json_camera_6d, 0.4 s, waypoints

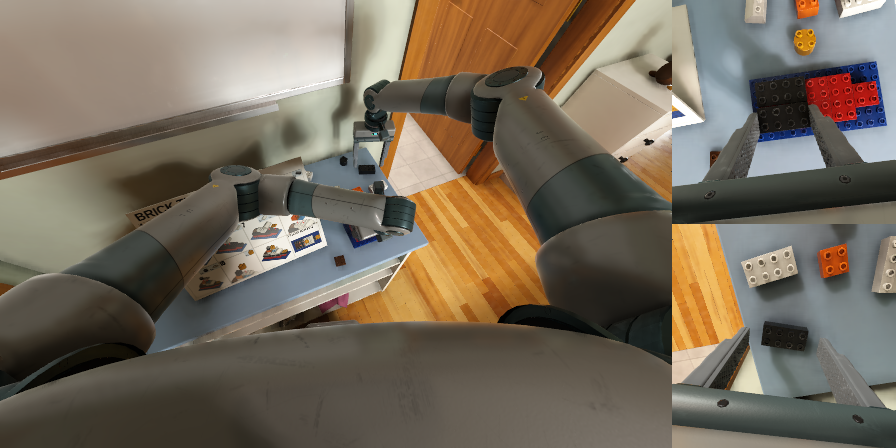R 121 -230 899, 0 49 87, -100 5 -3, 88. L 93 20 762, -14 14 98, 93 -33 18, 62. Base. Head -5 61. Camera 724, 0 -49 -87
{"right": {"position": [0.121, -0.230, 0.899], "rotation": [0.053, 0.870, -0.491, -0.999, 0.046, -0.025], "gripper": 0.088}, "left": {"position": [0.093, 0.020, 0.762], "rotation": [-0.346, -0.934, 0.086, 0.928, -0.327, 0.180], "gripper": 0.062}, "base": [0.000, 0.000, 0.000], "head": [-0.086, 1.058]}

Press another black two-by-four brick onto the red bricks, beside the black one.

{"right": {"position": [0.121, -0.230, 0.901], "rotation": [0.053, 0.869, -0.492, -0.999, 0.047, -0.024], "gripper": 0.089}, "left": {"position": [0.092, 0.025, 0.776], "rotation": [-0.348, -0.933, 0.093, 0.928, -0.328, 0.179], "gripper": 0.052}, "base": [0.000, 0.000, 0.000], "head": [-0.085, 1.058]}
